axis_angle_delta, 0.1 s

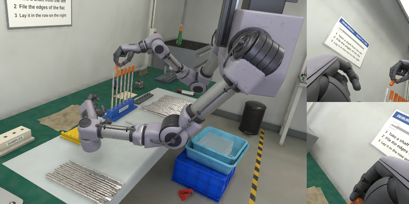R 537 -328 320, 44 7 -89, 88 15 45, 4, tips 15 36 123, 21 52 124, 5 57 125, -12 43 55, -28 40 51. L 549 -76 199, -20 -98 -9, -74 21 -64, 9, tips 15 -29 108, 22 -63 109, 5 -43 74, -11 -40 66, -27 -38 59. Base. Camera 258 923 646, 6 -93 -38, -99 -11 11

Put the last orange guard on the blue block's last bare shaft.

right position: 0.0 0.1 -0.7; rotation: 0.49 -0.54 0.68 0.6; gripper: 0.0; thumb: 0.1 1.4 -0.5; index: 0.0 -0.5 -0.2; middle: 0.0 -1.0 -0.5; ring: 0.0 0.0 0.0; little: 0.0 0.0 0.0
left position: 0.0 0.0 0.0; gripper: 0.9; thumb: 0.0 0.0 0.0; index: 0.0 0.0 0.0; middle: 0.0 0.0 -0.1; ring: 0.0 0.0 0.0; little: 0.0 0.0 0.0
base: 0.0 0.0 0.0
